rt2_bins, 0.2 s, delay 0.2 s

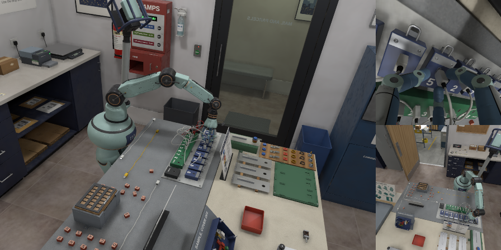R 624 65 944, -2 -27 -96, 1 -96 27, 30, tips 0 -23 147, 20 12 147, -19 11 147. Base. Camera 877 -1500 2023, -21 82 -53, 95 29 8

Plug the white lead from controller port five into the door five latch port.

0 128 127 136 154 127 128 205 128 130 128 128 128 128 128 128 128 128 128 128
